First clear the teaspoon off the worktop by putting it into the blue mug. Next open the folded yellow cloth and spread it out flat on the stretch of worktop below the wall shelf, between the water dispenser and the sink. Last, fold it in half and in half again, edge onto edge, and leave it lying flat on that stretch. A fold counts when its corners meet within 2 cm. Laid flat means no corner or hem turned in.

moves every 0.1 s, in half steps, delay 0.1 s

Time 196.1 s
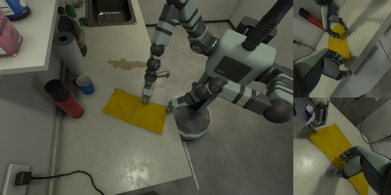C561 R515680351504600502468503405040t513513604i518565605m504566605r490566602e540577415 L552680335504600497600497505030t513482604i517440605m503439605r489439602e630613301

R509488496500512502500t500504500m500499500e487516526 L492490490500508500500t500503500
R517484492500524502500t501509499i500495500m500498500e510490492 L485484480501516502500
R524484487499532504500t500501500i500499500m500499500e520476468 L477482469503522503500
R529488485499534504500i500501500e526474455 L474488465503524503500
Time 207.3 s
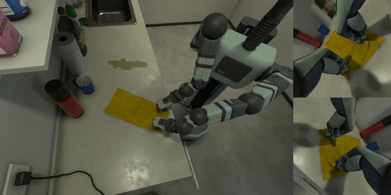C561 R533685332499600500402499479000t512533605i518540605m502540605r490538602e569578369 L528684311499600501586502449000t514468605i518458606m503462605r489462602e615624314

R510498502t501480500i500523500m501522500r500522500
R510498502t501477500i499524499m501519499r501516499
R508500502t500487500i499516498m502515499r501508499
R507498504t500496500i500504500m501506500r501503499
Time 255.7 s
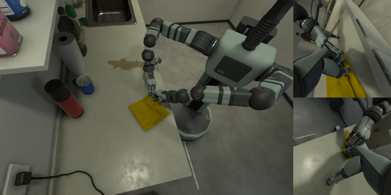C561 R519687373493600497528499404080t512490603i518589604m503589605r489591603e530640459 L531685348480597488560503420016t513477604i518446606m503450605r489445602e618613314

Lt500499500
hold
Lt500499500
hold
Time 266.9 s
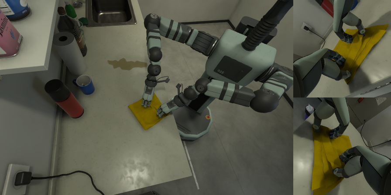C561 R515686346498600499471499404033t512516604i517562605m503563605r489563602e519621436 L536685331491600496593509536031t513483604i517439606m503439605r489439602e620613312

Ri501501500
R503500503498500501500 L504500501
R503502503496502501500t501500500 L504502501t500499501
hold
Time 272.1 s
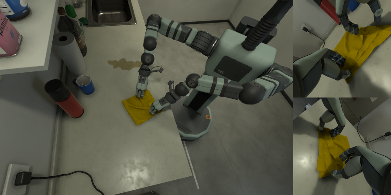C561 R507680360500600499470499405040t513511605i518565605m503563605r489564602e523629449 L526685335491600496591510540030t513482604i517439606m503439605r489439602e613615321

Rt500510498i500492499m500496499
Rt499500500i500499500m500499500
Rt500502500i500500501
Rt500507499i500496500m500498500 L502498500
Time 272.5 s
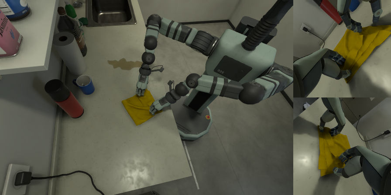C561 R507680361500600499468499405030t513518604i518560605m503560605r489561602e524630450 L526685335491600496591510540030t513482605i517439606m503439605r489439602e613615321

R504496501t500502500i500499500m500499500 L500480500t500501500
Rt500499500m500501500 L494462499500500502500
R504496499503500503500i500503500m500501500 L481464495497506512500
R504496499509500506500m500501500 L466476496495514519500
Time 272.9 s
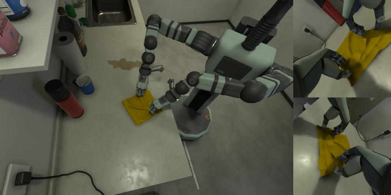C561 R507680361500600500468500405027t513520604i518559605m503560605r489561602e524630450 L525680335490599496591511539031t513482605i517439606m503439605r489439602e613613322

R504498499510500509500 L457488491494518525500
R504498499510500509500 L451492490493518527500
R504498501510500509500 L449492491491518527500
R504498501510500509500 L446492493491520527500
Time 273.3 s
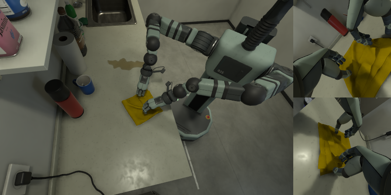C561 R508680361494600507468505405030t513518604i518561605m503561605r489561602e522626446 L514678333472596494592529526031t513483605i517439606m503439605r489439602e614615320

R504500501510500509500 L448494493493520527500
R506502501511500507500 L452496492493518527500
R507506504509498506500 L462504495495514519500e494556500
R506512508 L472510497497508512500e490570499
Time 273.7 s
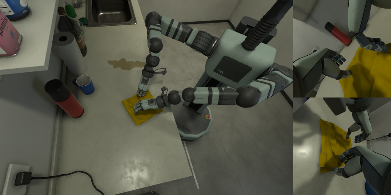C561 R508680361488598514468510406030t513518604i518561605m503561605r489561602e521622442 L502677331453588494588547511031t513483605i517439606m503439605r489439602e612621321

R505516512e502506500 L480514499e495578503
R507516512e502514509 L488518499e496574507
R506510508 L497516495e499550506
hold
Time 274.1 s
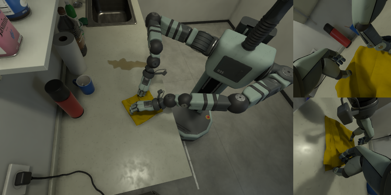C561 R508683363487598516468511406030t513518604i518561605m503561605r489561602e521623443 L497680331451587495586550509031t513483605i517439606m503439605r489439602e612636320

hold
hold
hold
R502498500
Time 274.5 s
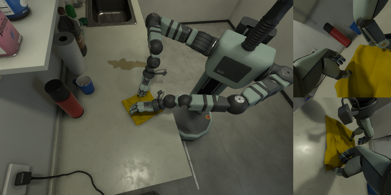C561 R509684363487598515468511406030t513518604i518561605m503561605r489561602e521624443 L497681330450587495586550509031t513483605i517439606m503439605r489439602e612638320

L503496503
L505496503
hold
hold
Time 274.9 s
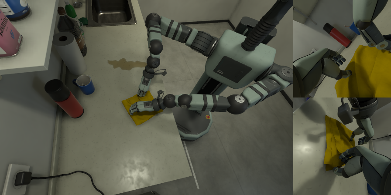C561 R508684363487598515468511406030t513518604i518561605m503561605r489561602e521624443 L497680331450587495586550509031t513483605i517439606m503439605r489439602e612638320

hold
L504500501
L504502501
L504504501
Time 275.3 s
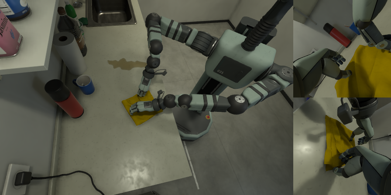C561 R508684363487598515468511406030t513518604i518561605m503561605r489561602e521624443 L497681331450587495586550509031t513483605i517439606m503439605r489439602e612638320

L504504501
L504504501
L504502501
L504502501
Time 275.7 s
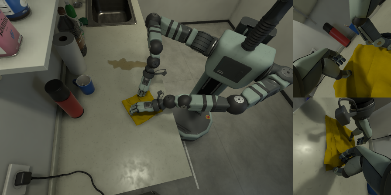C561 R508684363487598515468511406030t513518604i518561605m503561605r489561602e521624443 L497682331450587495586550509031t513483605i517439606m503439605r489439602e612638320

L504502501
L504502501
L504504501t500500499
L504504499
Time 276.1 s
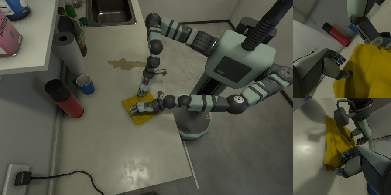C561 R509684363487598515468511406030t513518604i518561605m503561605r489561602e521624443 L497683331450587495586550509030t513482605i517439606m503439605r489439602e612639320

L504504499t499501500
L502506500
L502506500
L504498501
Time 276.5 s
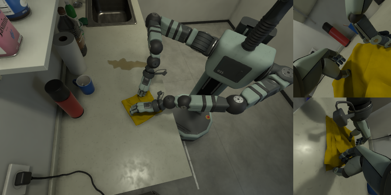C561 R509684363487598515468511406030t513518604i518561605m503561605r489561602e521624443 L497683331450587495586550509027t512479604i517439606m503439605r489439602e612639321

Lt500504501
L502498499t500505501
hold
Lt500505500
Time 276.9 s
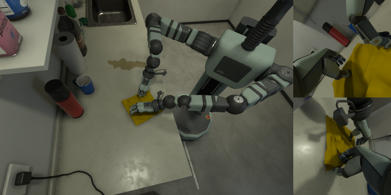C561 R508684363487598515468511406030t513518604i518561605m503561605r489561602e521624443 L497683331450587495586550509029t512480604i517439606m503439605r489439602e612639321

hold
Lt500505500
R502500500
R502504500 Lt500505501
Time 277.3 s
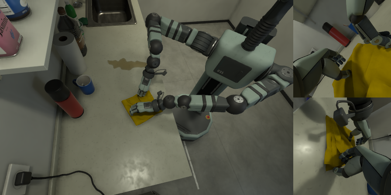C561 R508684363487598515468511406030t513518604i518561605m503561605r489561602e521624443 L497683331450587495586550509030t513481604i517439606m503439605r489439602e612639321

L504502501
R504502501
R501504502 Lt500505501
R501504502
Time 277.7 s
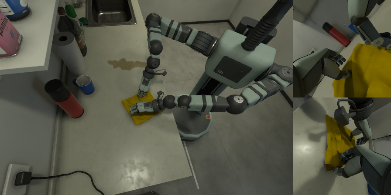C561 R508685363487598515468510406030t513518604i518561605m503561605r489561602e521624443 L497683331450587495586550509029t513481604i517439606m503439605r489439602e612639321

R503504505 Lt500506501
R506502510
R507502512 L502502500
R507502512
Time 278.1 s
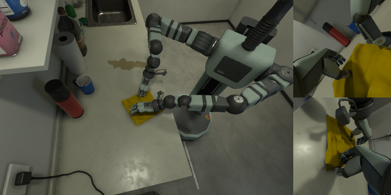C561 R509685364487598515468510406030t513518604i517561605m503561605r489561602e521625444 L497683331450587495586550509029t513481605i517439606m503439605r489439602e612639321

R507502512
R507502512i500498500
R507502512 L504502501t500507500
R507502512i500497500
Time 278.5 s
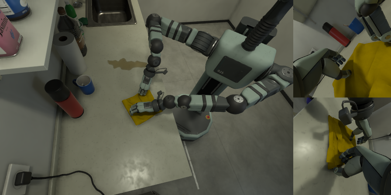C561 R510685366487598515468510406030t513518604i517562605m503561605r489561602e522627446 L497683331450587495586550509030t513481605i517439606m503439605r489439602e612639321

R507502512
R509502513i501497500
R509502513i501496500
R507502512
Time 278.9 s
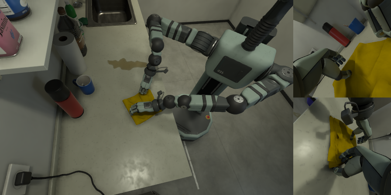C561 R511685368487598515468510406030t513518604i518562606m503561605r489561602e523628448 L497683331450587495586550509031t513483604i517439606m503439605r489439602e612639321

R506502510 Lt499505501
Ri500495499 L502502499
Lt498505501
hold
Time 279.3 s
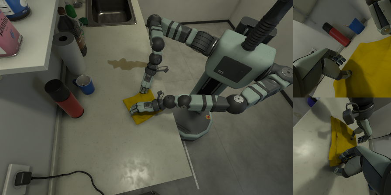C561 R512685369487598515468510406029t513518604i518560605m503561605r489561602e523630449 L497683331450587495586550509031t514483605i517439606m503439605r489439602e612639321

Lt498504501
L504502499
R504490501i499498500 L511488499
R504478499 L520472501t498504500
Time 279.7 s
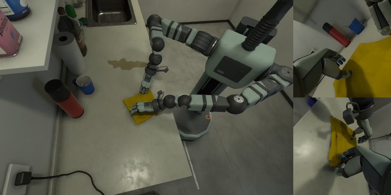C561 R512685369487598515468510406029t513518604i518559605m503561605r489561602e523630449 L497682331450587495586550509031t513483605i517439606m503439605r489439602e612639321

R505476495497504497500i499500500 L533470506502498490500
R508482492493510494500i500502500 L547478510503496478500t500497499
R511490490489512493500 L554488514503496470500t501496499
R511494488487514493500i501502500 L558496515504496466500
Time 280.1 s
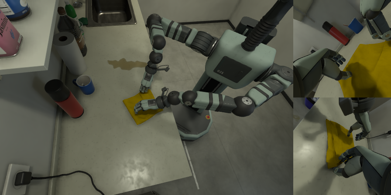C561 R512681368491599512464508407029t513518604i517559605m503561605r489561602e523628449 L505678332460592495591540512033t512485605i517439606m503439605r489439602e614633316

R512498486488514491500 L558500515504496466500e497476505
R512498486488514491500i500501500 L558500515504496466500e498482510
R509498488489512493500 L557502512504498468500
R509496490491510494500 L555502512503498472500
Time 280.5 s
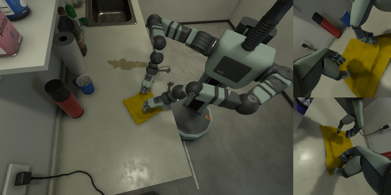C561 R514681365498600504455503411030t513518604i518561605m503561605r489561602e523629449 L518679335484599498598516515031t512482604i517439606m503439605r489439602e615627315

R508498494495506497500 L548502512502498482500
R505500497 L543506509
L528504503
hold
